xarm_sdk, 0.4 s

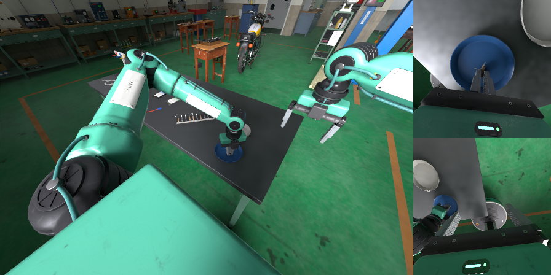R 578 10 252, 0 0 -100, 0 -100 0, 110. L 518 224 24, 0 -1 -100, 76 -64 1, 7. Camera 118 51 567, 54 43 -72, 62 -78 0
right.set_servo_cartesian([577.6, 10.2, 252.4, 179.9, 0.1, 0.0])
right.set_gripper_position(850)
left.set_servo_cartesian([517.6, 223.8, 24.0, 179.7, 0.5, 49.9])
left.set_gripper_position(55)

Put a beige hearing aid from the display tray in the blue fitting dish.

right.set_servo_cartesian([577.8, 10.3, 252.2, 179.9, 0.1, 0.0])
left.set_servo_cartesian([517.7, 223.9, 23.0, 179.7, 0.5, 49.9])
left.set_gripper_position(171)
